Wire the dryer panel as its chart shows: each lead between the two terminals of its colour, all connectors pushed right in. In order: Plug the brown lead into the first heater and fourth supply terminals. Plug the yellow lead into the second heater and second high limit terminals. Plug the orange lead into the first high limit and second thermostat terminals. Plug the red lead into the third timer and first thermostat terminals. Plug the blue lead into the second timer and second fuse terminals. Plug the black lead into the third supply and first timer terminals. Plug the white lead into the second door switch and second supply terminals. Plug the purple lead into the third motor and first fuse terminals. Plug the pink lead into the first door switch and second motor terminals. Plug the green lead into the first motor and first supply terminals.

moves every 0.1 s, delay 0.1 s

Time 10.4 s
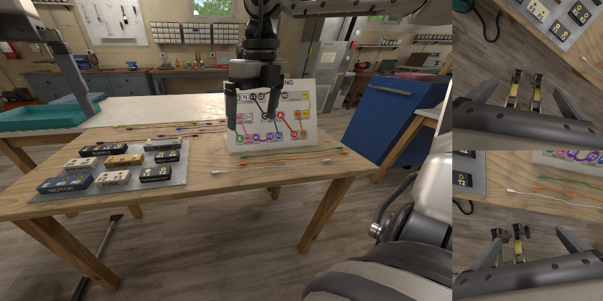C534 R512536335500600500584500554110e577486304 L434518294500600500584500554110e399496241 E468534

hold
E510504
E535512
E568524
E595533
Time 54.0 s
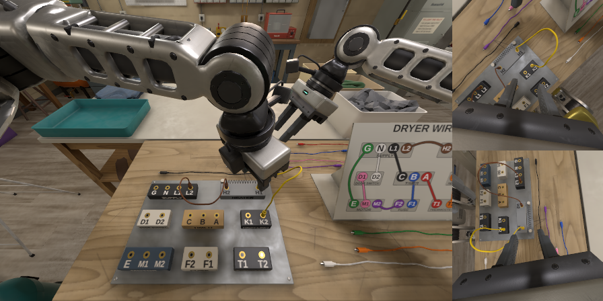C545 R532564332458591492483501598041e606528283 L510564295520597512555499416042e428508302 E500545

R510499536507486474500e459477529 L471499505496496506500
R510499537508486475500 L471500505497496506500
R510499537510486475500 L471499505497496505500
R509500537511486475504 L471499504496496505504
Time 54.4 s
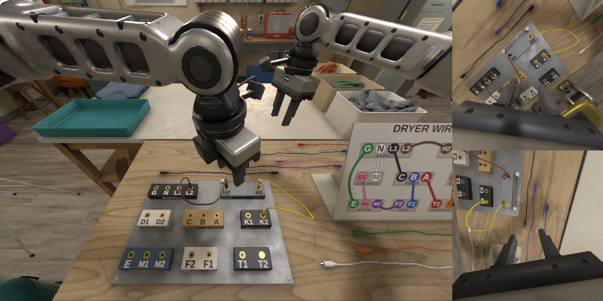C545 R536563348496600496463502593045e589519296 L497563297511599507559499420045e421508300 E500545

R509499537512486476500 L471499505496496505500
R509499537513485476500 L471500505496496506500e481499492
R509499537515485477500 L471500505496496505500e481498491
R508500536516485478500 L471499504496496505500
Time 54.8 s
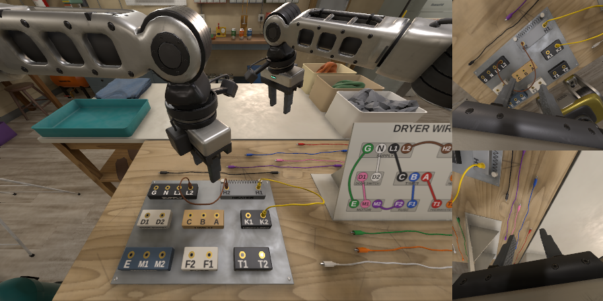C545 R540562363529594516445502584049e575514301 L485563299503600502564499423049e412508297 E500545

R508500536517485479500 L471499504496497505500
R508501535517485480504 L472499505496497505504
R506500530516487484500e495499501 L475499505497497504500
R504501523513489488497 L481500503497497504497
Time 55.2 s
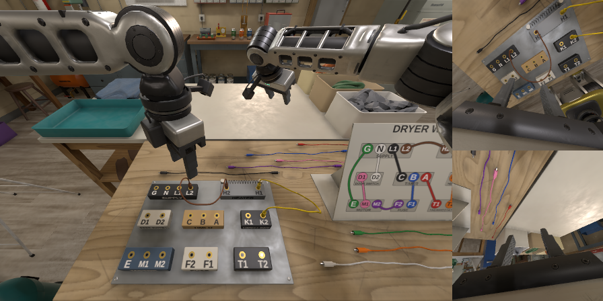C545 R543561377548575545430502572053e569514303 L472563301497600496568499427053e404509293 E500545

R502500513508493493500 L489500501
R501502505
hold
hold
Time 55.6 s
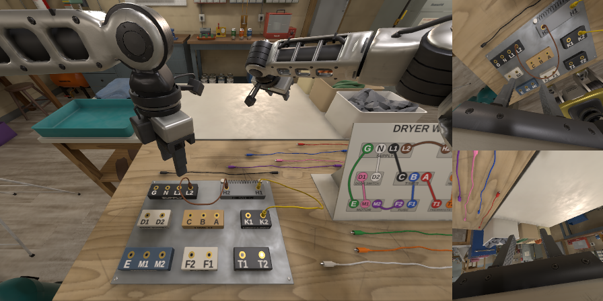C545 R544561382550566555425502566050e568513303 L468562302494600494569499428050e401510291 E500545

hold
hold
hold
B499500503
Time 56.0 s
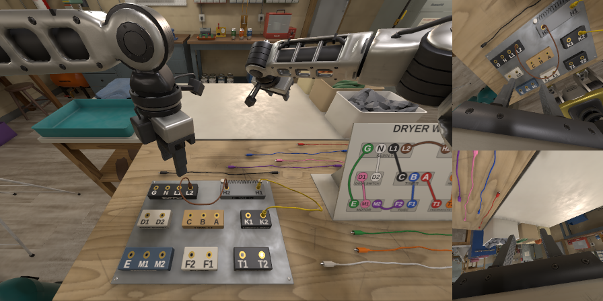C545 R544561382550566555425502566050e569514303 L468562302494600494569500428050e401510291 E500545

B494500512
B487500526
R498499499 B479499541
B473499554
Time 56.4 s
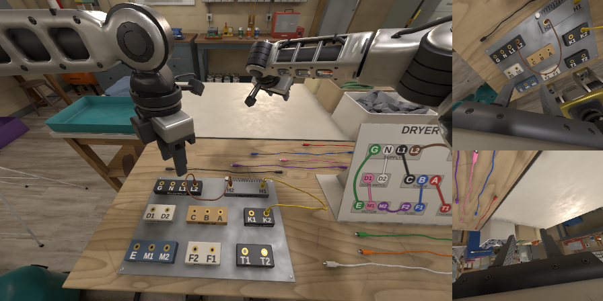C545 R544562382550567555425502566050e570514303 L468562302494600494569500428050e402510294 E500545

R498499500 L499500499 B468498564
B465498570
B463497574
B463497574
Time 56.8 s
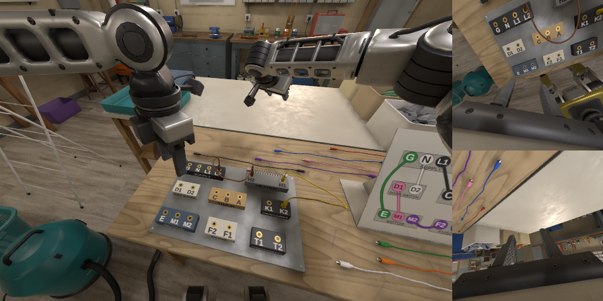C545 R544561383550567555425502566050e570514303 L468562302494600494569500428050e403510296 E500545

R500500500 L500500500 B465498571
R500500500 B469498564
B473498555
B479499543
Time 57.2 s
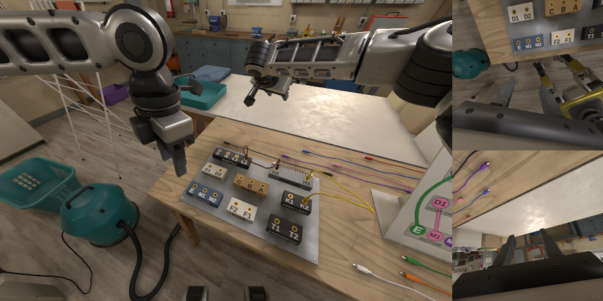C545 R544561383550566555425502566050e570514303 L468563302494600494569500428050e402510295 E500545

R502501500 B486500529
R502501500 L501500501 B493500514
R503501501 B495500499
B490500485
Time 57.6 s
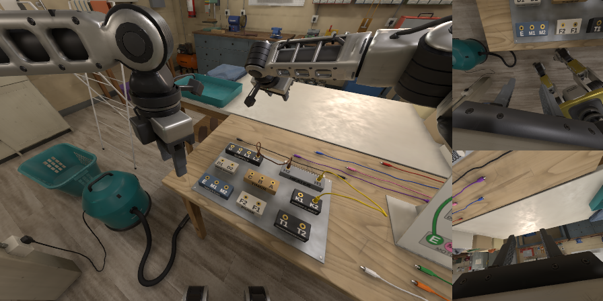C545 R544561382550566555425502566050e568514303 L468562302494600494569500428050e401510291 E500545

B480501471
R501499498 L501499499 B469501458
B460502446
R502499498 B454502437
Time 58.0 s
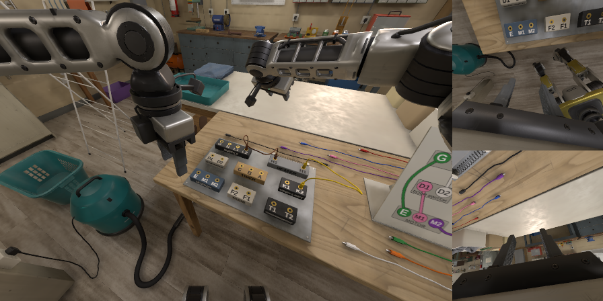C545 R545561382550566555425502566050e567514306 L469562302494600494569499428050e400510291 E500545

B449503430
L500500499 B446504426
B445504424
B447504426
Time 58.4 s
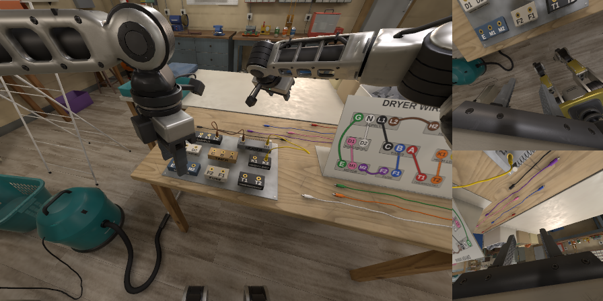C545 R545561382550566555425502566050e567514308 L469562302494600494569500428050e399510292 E500545

B450503430
B454503436
B460502445
B469502456
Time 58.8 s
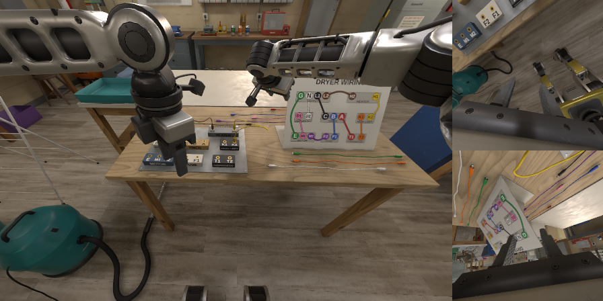C545 R545561382550566556425502566050e567514307 L469562302494600494569500428050e399510292 E500545

R499501501 B478501469
R498502502 B488500482
L499501501 B498500492
R499501502 B508500490
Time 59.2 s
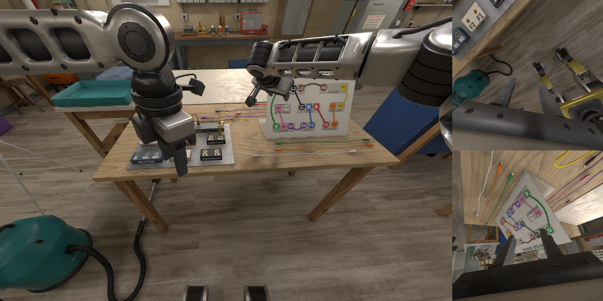C545 R544561382550566556425502566050e569514303 L469562302494600494569500428050e401510292 E500545

R499501502 B518500479
R501501501 B527499466
B535498455
L501500501 B542497445
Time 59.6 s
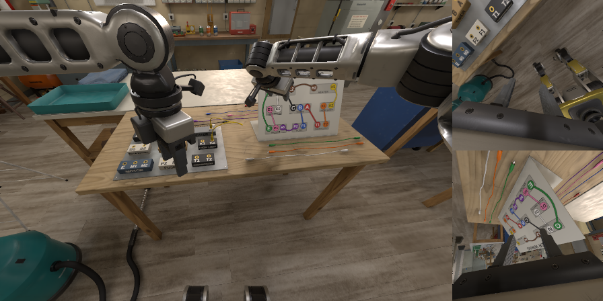C545 R544561382550566555425502566050e567514302 L469562302494600494569500428050e400510288 E500545

R501500500 B549497436
B555497429
R502501501 B558496425
B560496422
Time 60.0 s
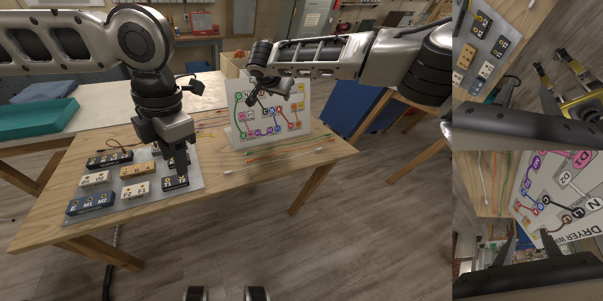C545 R545561382550566555425502566050e567514302 L469562302494600494569500428050e399510286 E500545

L501500500 B561495421
B560495422
B557496426
B553497431
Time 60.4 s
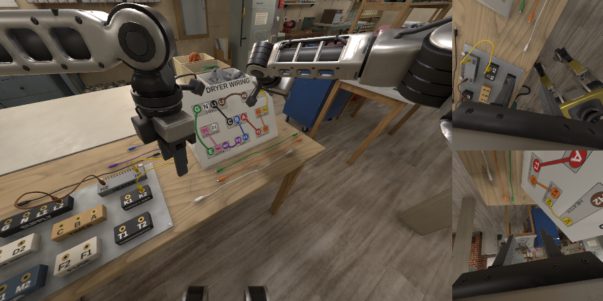C545 R545561382550567555425502566050e567514301 L469563302494600494569499428050e399510285 E500545

B548497438
B542498447
B534499457
R499499499 B525499467
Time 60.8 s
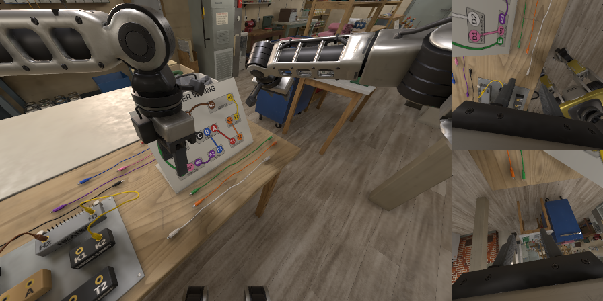C545 R545562382550567555425502566050e568514302 L469563302494600494569500428050e400510288 E500545

R498498499 B515499479
hold
R498499499 L499499498
hold
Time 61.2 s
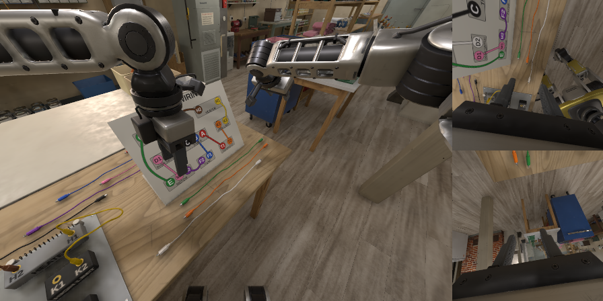C545 R544561382550567555425502566050e569514303 L469562302494600494569500428050e401510291 E500545

L499500500
hold
hold
hold
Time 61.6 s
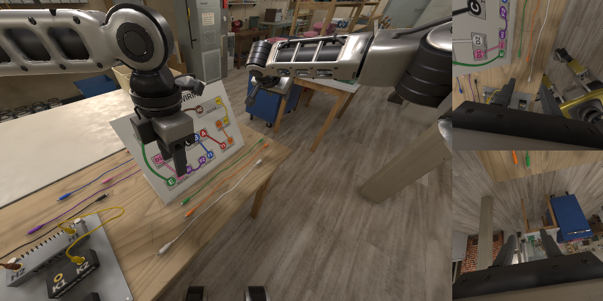C545 R544561382550566555425502566050e568514303 L468562302494600494569500428050e401510291 E500545

R499507499501500501500 L498507499495500505500
R498516497 L496514498490500511500
R498524497 L496522498485500516500
R498529498500499501500 L496527498482499519500
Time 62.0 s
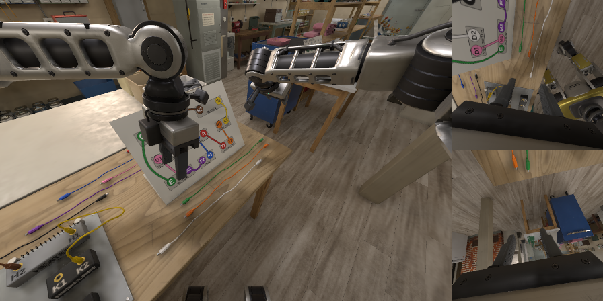C545 R544566381550566556425501566050e569515303 L467566301484597484569500428050e404511294 E500545

R498535499 L498533498481499520500e542510520
R500539500 L500538499482500519500e546506517
R500543500 L501542501485500516500e543512514
R500546500 L500544501487499513500e537526512
